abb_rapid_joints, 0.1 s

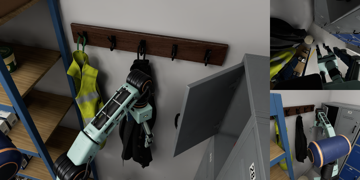R joints -18 12 -2 53 1 115 16, 426 116 1472, 0 0 -100, 0 -100 0, 138. Torso joints 453. Camera 136 -359 2231, 36 64 -68, 87 -49 0
MoveAbsJ [-17.9,12.2,-2.1,52.8,0.5,115.0,16.0], vmax, fine, tool0;
g_MoveTo 138.0;
Set_torso [453.5];

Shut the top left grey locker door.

MoveAbsJ [-17.9,12.0,-2.2,52.9,0.3,114.5,16.2], vmax, fine, tool0;
